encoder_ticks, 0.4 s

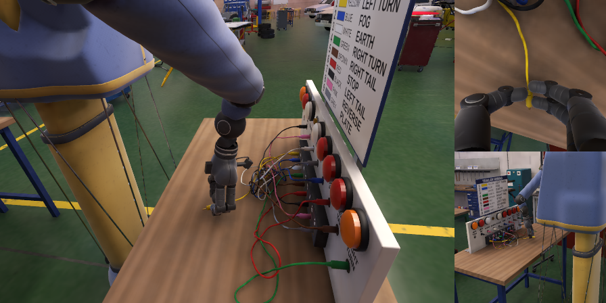R joints 87 46 -126 121 -66 -12 -135, 483 -297 30, -19 -9 -98, 45 -89 0, 3, tips 0 -16 159, 15 6 160, -15 13 160. Torso joints 895. Base. Camera 624 -799 538, -16 83 -53, 99 16 -6
3041,2568,613,3424,1295,1912,517,3,0,-16,159,15,6,160,-15,13,160,895,0,0,2048

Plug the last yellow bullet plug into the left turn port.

3054,2572,619,3437,1282,1923,525,0,0,-11,157,15,3,158,-15,9,158,895,0,0,2048
